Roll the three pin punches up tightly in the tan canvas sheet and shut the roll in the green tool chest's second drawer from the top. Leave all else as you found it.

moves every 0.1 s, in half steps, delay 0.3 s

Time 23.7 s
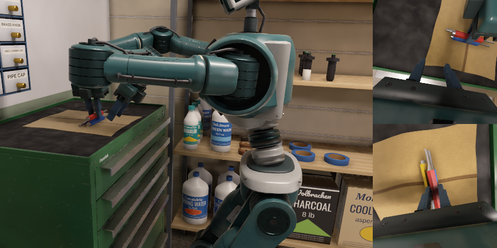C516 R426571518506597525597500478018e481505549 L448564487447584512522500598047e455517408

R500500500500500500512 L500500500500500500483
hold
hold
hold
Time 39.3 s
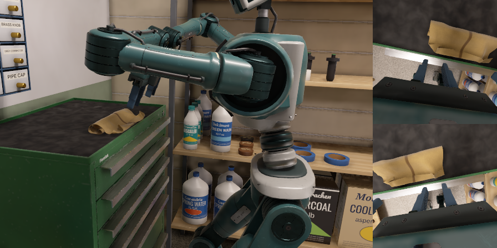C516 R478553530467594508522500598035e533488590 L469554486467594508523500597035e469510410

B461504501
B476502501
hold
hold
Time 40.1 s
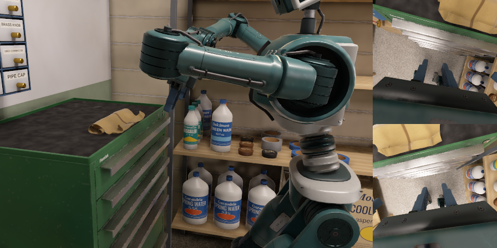C516 R500553523467594507522500598035e554488583 L491555479467594507522500598035e492510402

hold
R482504500495514496540 L488518489493514517523
R463506497491528495540 L479536479484528534500
R454508494490534494540 L473544473480536541500
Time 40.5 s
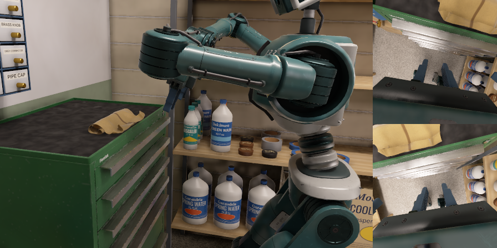C516 R501553523467594507522500598035e554488583 L491554479467594507522500598035e492510402

R454508494490536494540 L473544476480536541500
R456506496488536492532 L476542476480534541500
R456506496487534494500 L476542476481534542500
R454508497488534495500 L476542476481534542500
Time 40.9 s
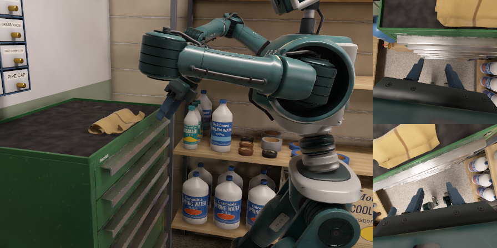C516 R492554522473596508543505590065e548489579 L486563474444583506541521589058e492511401

R453508496490534494500 L476542476480534541500e501508498
R454508494490534494500e468502472 L478544473479534542500e498506499
R454506494490534494500 L478546470477534541500
R456506496490536494500 L481552464477532541500
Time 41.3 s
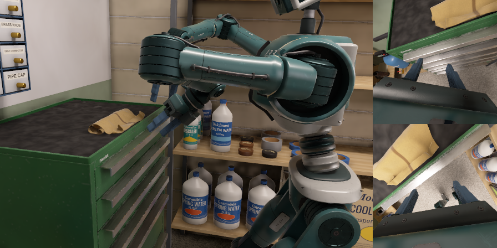C516 R482556521480598506565509575088e541491574 L481572468424564511550548572058e492513399

R456508496490536494500 L481558462476530543500e499554483
R454508494488534495500e483512485 L483560459474530541500e505576461
R453506493488534495500 L484562454474530541500e514580445
R454504494490534494500 L486562453474530544500e521578436
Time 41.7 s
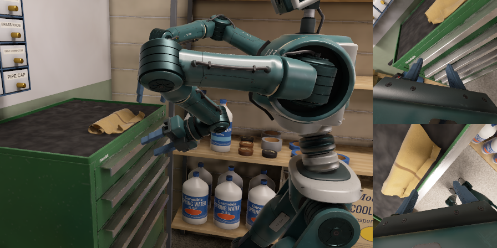C516 R473557520486599502583510555088e535492568 L477583461411541521546574549058e491519398

R456506493490534494500 L487564454473530543500e527572439
R454508494490534494500 L486564456474528541500e533566438
R454508494490534494500 L485562460474528541500e536560444
R454508494490534494500 L473560471476528540500e533552460
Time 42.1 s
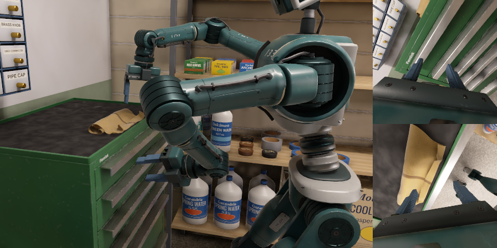C516 R463558518491600497594510532088e529496562 L474597451408519535528593523058e496535386

R453506493488536495500 L460550488481526534500e524542479
R454506494490536494500 L447530512488516519500e516530490
R453508496490534494500 L442510529e511522496
R453506493490534494500 L446500535499500502500e507518501
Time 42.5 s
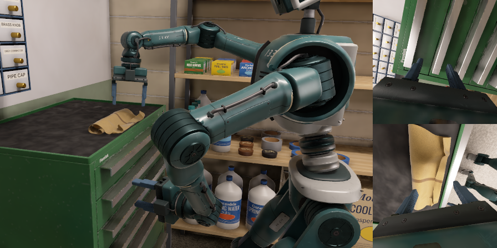C516 R453559517494599491600506506088e523500555 L468609445414501550503600502058e502546377

R457508494490532494500 L455500530e503516505
R471504496494520498500 L473498519e502510504
R490500499497508500500
R499498502
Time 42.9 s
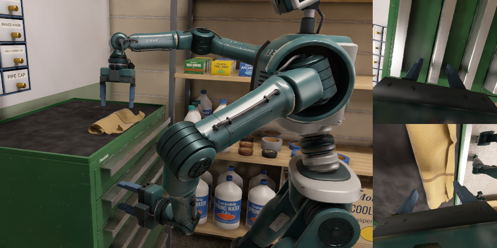C516 R443561516497599484598500481088e517506544 L457611450415499552499600500058e504551377

hold
hold
hold
L500500500
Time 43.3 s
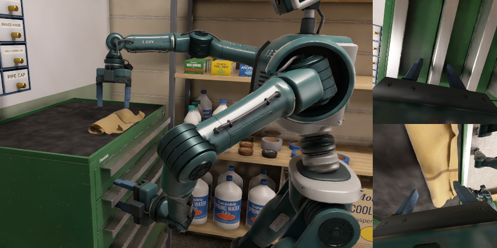C516 R442561515496598483597500478088e517507542 L456611451415500552500600500058e504551377

hold
L497502500
hold
L500500500
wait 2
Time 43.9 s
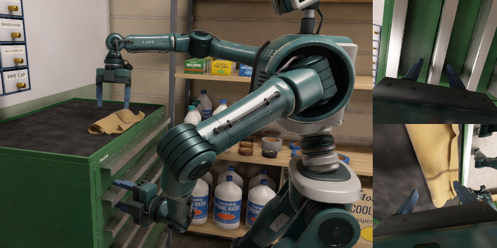C516 R442561516496598483598500478088e517507542 L455611451415500552500600500058e504551378

R498520499500502500482 L500500500500500500460
R498538499 L500500500500500500460
R498546499 L500500500500500500460
R500540500 L500500500500500500460
R500534500 L500500500500500500464
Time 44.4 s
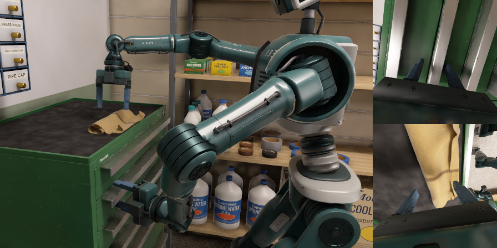C516 R442564515496598483597500477078e516509542 L456611451415500552500600500044e504551377

R502530501
R501528498
R501528498
R503518500
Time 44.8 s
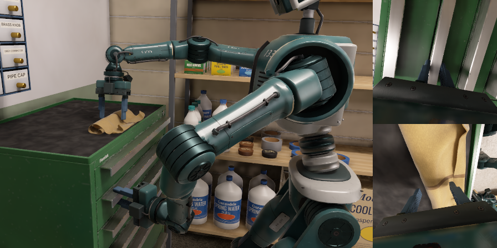C516 R441572515496598483597500477070e516513543 L456612451415501553501600500023e504551378

hold
hold
hold
hold
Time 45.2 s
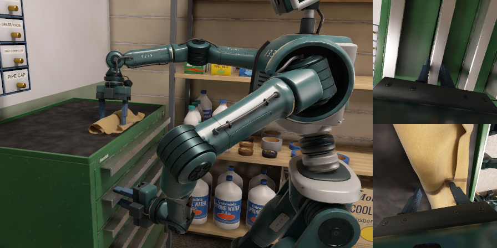C516 R441575515496598483597500477070e516515543 L456612451415501553501600500024e504551378

R502508501502500501460 L518494495e510504485
R502510501502500501460 L540498490e522516472
R502512501500500500460 L568500483e537524458
R500514500500500500460 L588500479e549530447
